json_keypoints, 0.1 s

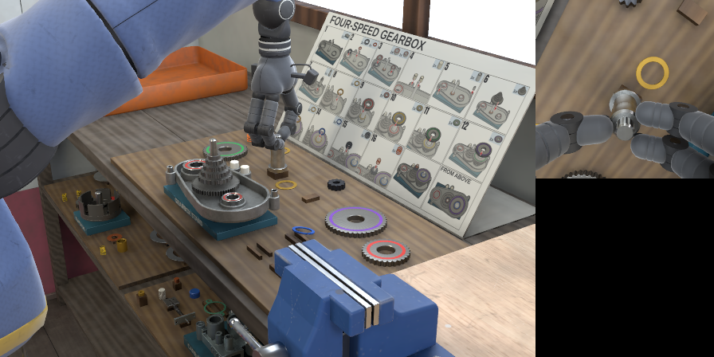R 762 -85 81, 0 0 -100, -99 -13 0, 16, tips 0 -22 159, 15 18 161, -15 16 160. Base. Camera -299 -922 597, 71 58 -40, 62 -78 -2
{"arm": {"points": [762.4, -84.4, 201.1, 780.3, -82.4, 81.1, 744.2, -87.1, 81.1], "thumb": [0.0, -21.5, 158.7], "index": [15.2, 18.3, 160.7], "middle": [-15.2, 16.4, 160.3]}, "base": [0.0, 0.0, 0.000]}

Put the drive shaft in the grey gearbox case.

{"arm": {"points": [762.8, -84.9, 206.6, 773.4, -83.6, 86.6, 751.7, -86.5, 86.6], "thumb": [0.0, -11.5, 153.7], "index": [15.2, 9.4, 156.4], "middle": [-15.2, 9.4, 156.4]}}
